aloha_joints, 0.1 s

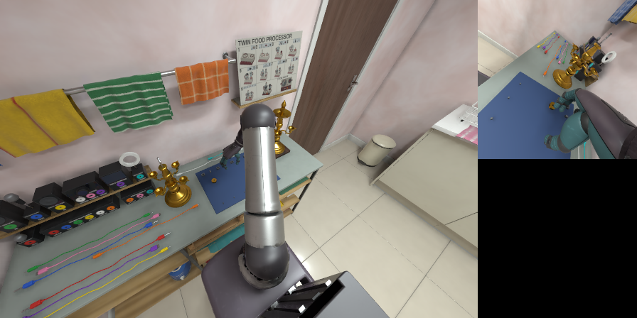R joints 28 53 -3 76 38 73 -133, 535 -154 967, -1 1 -100, 10 99 1, 55, tips 15 11 125, 24 81 125, 7 82 125, -10 41 66, -21 39 59. Torso joints 770. Base. Camera 11 112 1655, 58 -35 -74, -52 -86 0
[0.482, 0.926, -0.055, 1.333, 0.667, 1.274, -2.321, 0.57, 0.015, 0.011, 0.125, 0.024, 0.081, 0.125, 0.007, 0.082, 0.125, -0.010, 0.041, 0.066, -0.021, 0.039, 0.059, 0.770, 0.000, 0.000, 0.000]

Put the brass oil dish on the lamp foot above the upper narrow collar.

[0.599, 1.006, -0.079, 1.267, 0.733, 1.226, -2.287, 0.57, 0.015, 0.012, 0.125, 0.024, 0.082, 0.125, 0.007, 0.082, 0.125, -0.010, 0.041, 0.065, -0.021, 0.039, 0.059, 0.770, 0.000, 0.000, 0.000]
